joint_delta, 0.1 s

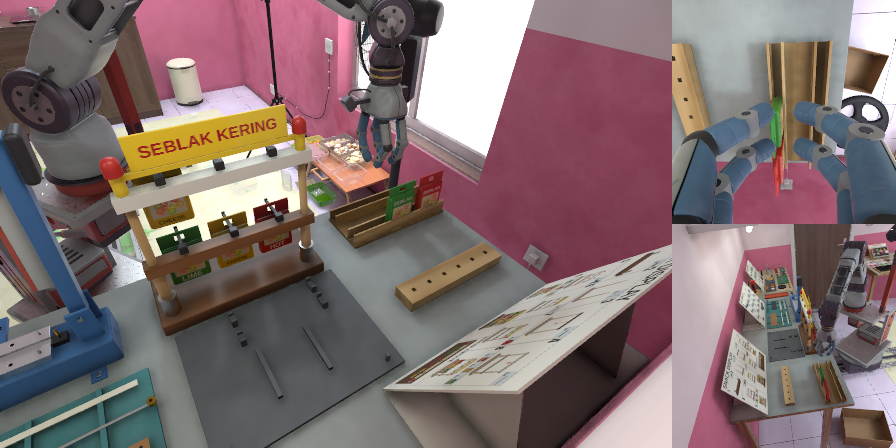R joints -21 42 76 -4 61 -123, 908 227 195, 4 -5 -100, -83 55 -6, 16, tips 18 -16 147, 18 16 147, -18 16 147, -18 -16 147. Torso joints 414. Base. Camera 1113 -426 572, -32 70 -64, 90 43 1

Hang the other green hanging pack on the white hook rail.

R503586388530539482501t500499500i500500500m500500500r500500500
